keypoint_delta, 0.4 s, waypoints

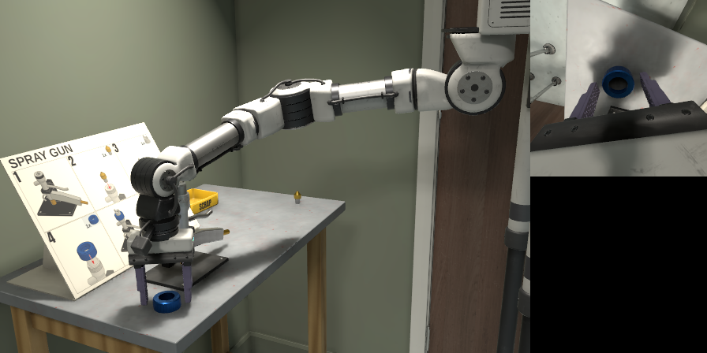R -195 463 891, 0 100 -1, -100 0 -5, 68. Base. Camera 1284, -1 26 96, 100 3 0

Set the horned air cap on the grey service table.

R538431511473506474478490523 B500500500
